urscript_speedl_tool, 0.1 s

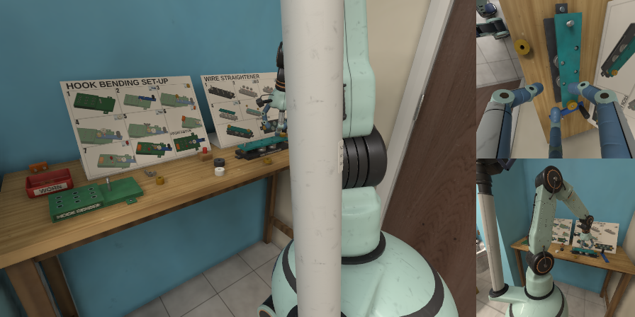R 145 257 858, -5 97 25, 0 -25 97, 46, tips 0 -31 147, 27 15 147, -27 15 146. Base. Camera 364, 1 41 91, 100 -2 0

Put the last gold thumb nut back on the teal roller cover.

speedl(in_tool([0.070, -0.094, -0.010, -0.14, -0.02, -2.00]), a=5)
rq_move(172)
set_thumb([0.000, 0.000, 0.000])
set_index([0.000, 0.000, 0.000])
set_middle([0.000, 0.000, 0.000])
set_base([0.000, 0.000, 0.00])
